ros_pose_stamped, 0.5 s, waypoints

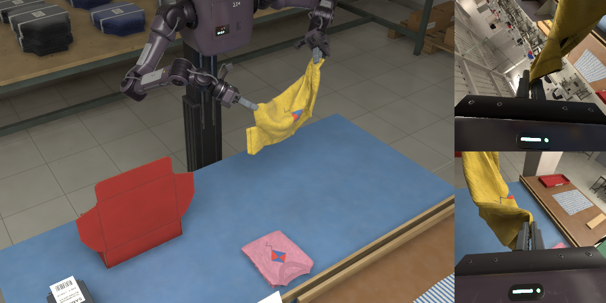R 537 -161 443, 56 68 -47, 83 -47 31, 4. L 547 110 543, 73 -64 -24, 25 58 -78, 3. Base. Camera 1726 -1052 1350, -67 44 -60, 55 83 -1
right_pose: {position: {x: 0.5370, y: -0.1608, z: 0.4428}, orientation: {x: -0.697, y: -0.497, z: -0.500, w: 0.133}}
right_gripper: {position: 0.0038}
left_pose: {position: {x: 0.5468, y: 0.1096, z: 0.5430}, orientation: {x: -0.083, y: 0.783, z: -0.453, w: 0.418}}
left_gripper: {position: 0.0033}
base: {forward: 0.0000, left: 0.0000, turn_left: 0.000}

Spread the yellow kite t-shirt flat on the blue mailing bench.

right_pose: {position: {x: 0.5375, y: -0.1618, z: 0.4421}, orientation: {x: -0.698, y: -0.496, z: -0.498, w: 0.135}}
left_pose: {position: {x: 0.5464, y: 0.1077, z: 0.5463}, orientation: {x: -0.073, y: 0.785, z: -0.448, w: 0.423}}
left_gripper: {position: 0.0057}
